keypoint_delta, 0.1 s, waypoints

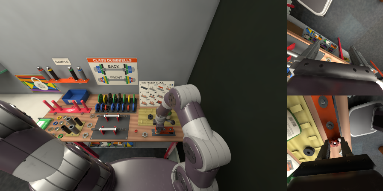R 115 715 355, 0 100 1, -6 1 -100, 35. L -402 637 141, 1 100 0, -91 0 -42, 94. Base. Camera 1540, 0 70 71, 100 0 0

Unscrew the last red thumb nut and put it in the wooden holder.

R500500500534500487466499515 L500499500501500500501501499 B500500500
